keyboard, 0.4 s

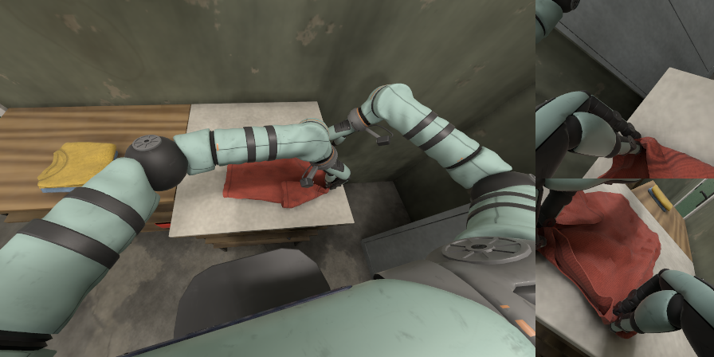R 210 460 356, 3 100 0, -100 3 3, 0, tips 11 36 105, 19 43 106, 4 44 106. L 201 460 229, 3 100 0, -100 3 7, 0, tips 13 -35 106, 19 -43 106, 2 -40 105. Base. Head -14 52. Camera 485, 4 88 47, 100 -4 0

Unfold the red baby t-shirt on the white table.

R> d5 s1 z22 thumb -3 -46 11 index 2 34 8 middle 0 25 4 L> d5 z21 thumb -3 44 11 index 3 -33 8 middle -2 -26 3
